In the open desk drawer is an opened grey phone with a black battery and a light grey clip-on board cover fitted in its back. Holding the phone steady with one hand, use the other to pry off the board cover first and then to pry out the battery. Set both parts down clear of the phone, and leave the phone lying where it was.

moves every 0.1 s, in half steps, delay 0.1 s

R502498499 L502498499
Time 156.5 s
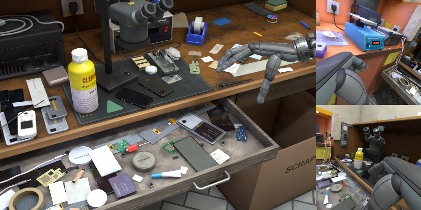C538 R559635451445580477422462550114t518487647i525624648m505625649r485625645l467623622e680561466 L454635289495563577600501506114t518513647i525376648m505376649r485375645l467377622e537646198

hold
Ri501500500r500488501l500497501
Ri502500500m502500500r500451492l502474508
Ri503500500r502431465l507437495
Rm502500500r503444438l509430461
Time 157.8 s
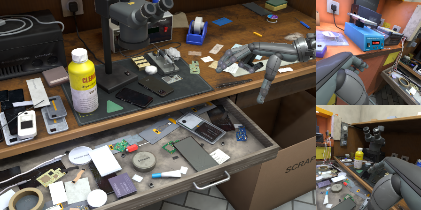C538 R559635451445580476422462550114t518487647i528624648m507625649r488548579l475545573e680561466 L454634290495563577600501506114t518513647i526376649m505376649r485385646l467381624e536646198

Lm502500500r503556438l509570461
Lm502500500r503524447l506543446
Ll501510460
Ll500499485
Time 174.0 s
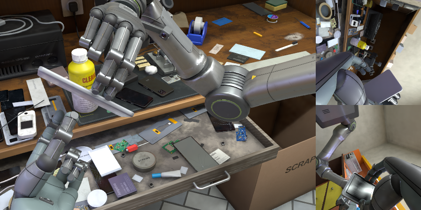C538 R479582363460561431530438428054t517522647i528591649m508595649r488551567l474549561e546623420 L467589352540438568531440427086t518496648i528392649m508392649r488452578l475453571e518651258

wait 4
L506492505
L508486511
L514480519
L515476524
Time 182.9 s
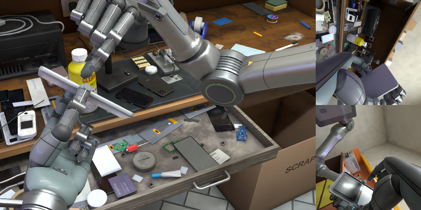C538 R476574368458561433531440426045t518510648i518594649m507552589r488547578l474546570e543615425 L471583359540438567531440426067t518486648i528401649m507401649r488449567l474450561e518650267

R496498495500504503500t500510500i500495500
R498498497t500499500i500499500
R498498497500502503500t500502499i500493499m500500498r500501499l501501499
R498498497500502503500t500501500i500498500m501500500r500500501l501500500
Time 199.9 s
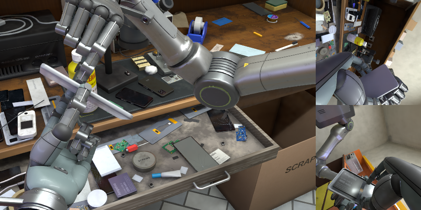C538 R472577364465564432531439427023t518528648i518584650m508554575r488550567l474550561e538613419 L471582360540438567530440426067t518486648i528401649m507401649r488449567l474450561e518650267

R508494504498506507500
hold
hold
hold
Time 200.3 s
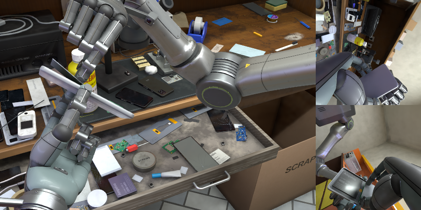C538 R472576365461562432531439427012t518535647i519575648m508554574r488550567l474550561e540614420 L471583359540438567531440426067t517486648i528401649m507401649r488449567l474450561e519650267

Rt500505499i500496499r500501499 L502498499
hold
Rt499497501i499503501m499498514r500497512l501497510
Rt499499502i499501502
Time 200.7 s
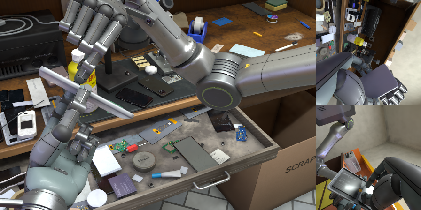C538 R472576365461562432531439427006t518539646i519572647m508553575r488551567l474549561e540614420 L471583359540438567531440426067t517486648i528401649m507401649r488449567l474450561e519650267

Rt500501501
Rt500504500i500496500m500501503
Rt500505500i501494500
Rt500504500i501495500
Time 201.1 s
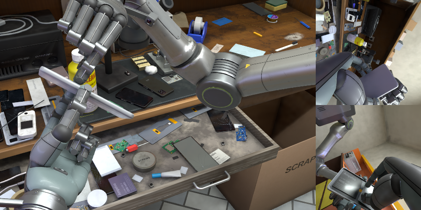C538 R472576365461562432531439427005t518539648i518572649m507552588r488547579l475546571e540615420 L471583359540438567531440426067t517486648i528401649m507401649r488449567l474450561e519650267

Rt500504500i501495500 Lt504456489i498523497
Rt500504500i500494500
Rt500504500i500495500
Rt500504500i501494500
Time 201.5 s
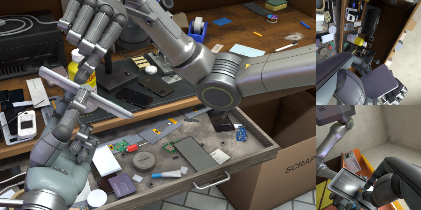C538 R472576365461562432531439427000t518545648i519565650m507552588r488547579l475546571e540615420 L471583359540438567531440426067t517486648i528401649m507401649r488449567l474450561e519650267

Rt500498500i500503500
R503496500t500494500i499508500
R504496502t500491500i498512500
R504494502498506504500t500489500i499512500
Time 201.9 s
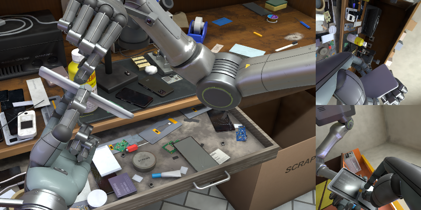C538 R472576365461562432531439427003t518541648i519570650m507552589r488547579l475546571e540614420 L471583359540438567531440426067t517486648i528401649m507401649r488449567l474450561e519650267

R503494500495510506500t500489500i499511500
R500494500494514509500t500489500i500511500
R499494498493516510500t500492500i500508500
R499496498493518510500
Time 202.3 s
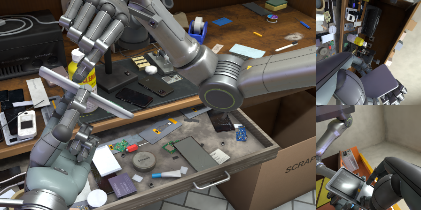C538 R472575365454559433528438426023t518528648i518584650m507552589r488547579l475546571e542617421 L471583359540438567531440426067t517486648i528401649m507401649r488449567l474450561e519650267

R499496498493518510500i499502500
R499496498491518512500
R499496498491518512500
R498496497491518512500
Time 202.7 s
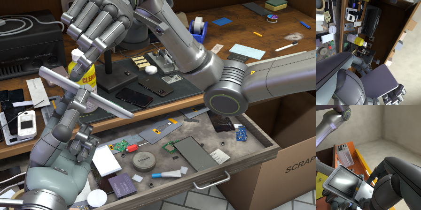C538 R471575366446554436525437426025t518526648i518586650m507552589r488547579l475546571e545620422 L471583359540438567531440426067t517486648i528401649m507401649r488449567l474450561e519650267

R498494497491518512500
R498496497493516510500
R499496496493514508500
R499500496
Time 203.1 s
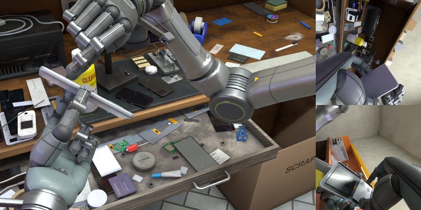C538 R470574366437548439522435427025t518526648i518586650m507552589r488547579l475546571e549625421 L471583359540438567531440426067t517486648i528401649m507401649r488449567l474450561e519650267

R498502494
R498504491
R498504491 Lt505456489i498523497m500523495
R498502491
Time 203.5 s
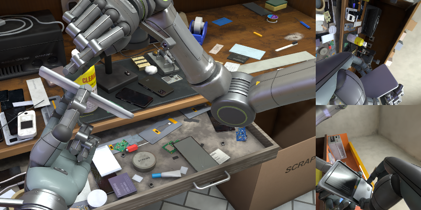C538 R469575365434546440520434427025t518526648i518586650m507552589r488547579l475546571e550627419 L471583359540438567531440426067t518486648i528401649m507401649r488449567l474450561e519650267

hold
R500500497
hold
hold
R500500497
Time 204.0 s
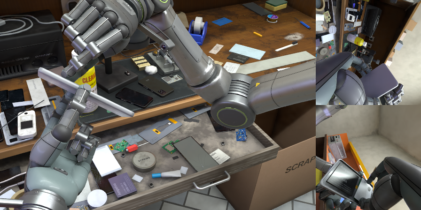C538 R468575364434546440520434427025t518526648i518586649m507552589r488547579l475546571e550627419 L471583359540438567530440426067t518486648i528401649m507401649r488449567l474450561e519650267

R500502497
Ri500501499
hold
R502500496
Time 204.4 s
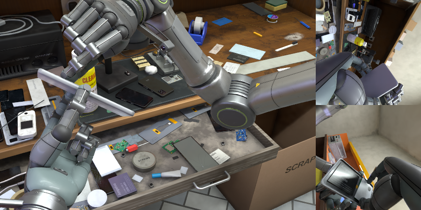C538 R468575364434546440520434427025t518526648i518586649m507552589r488547579l475546571e550628418 L471583359540438567531440426067t518486648i528401649m507401649r488449567l474450561e519650267

Rt500499500
Rt501500500i500501501
Rt501505499i501497500m500500498r500501498l500500499
R502498499m500500496r500500496l501500497
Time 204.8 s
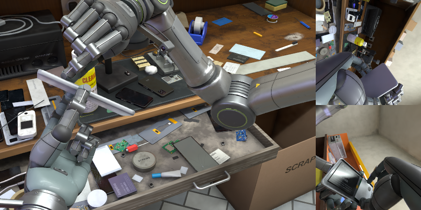C538 R468575364434546440520434427025t518526648i518586649m507552588r488548579l475546571e550628418 L471583359540438567531440426067t518486648i528401649m507401649r488449567l474450561e519650267

Rt500503500i500497500
Rt500503500m500500496r500500496l501501497
Rt500504500i500497500m500500496l500501497
Rm500500496r500501497
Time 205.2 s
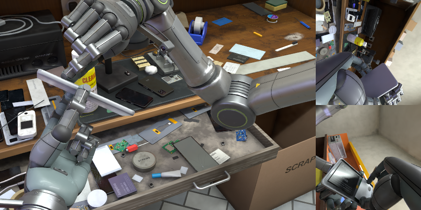C538 R468575364434546440520434427022t518529648i518585649m507552583r488548574l475547567e550628418 L471583359540438567531440426067t519486648i528401649m507401649r488449567l474450561e519650267

Ri500497499l500501498
Rm500501498r500501498
Rr500501498
Rl500500499 Lt503456489
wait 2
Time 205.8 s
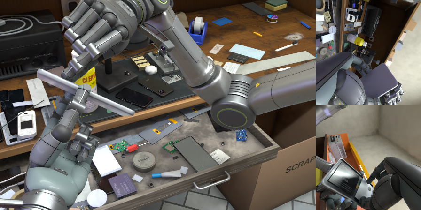C538 R468575364434546440520434427022t518529648i518585649m507553579r488549570l474548564e550628418 L471583359540438567531440426067t518486648i528401649m507401649r488449567l474450561e519650267

R506496501498502504500
R507494502498504507500
R508494504498504507500
hold
Ri500498500
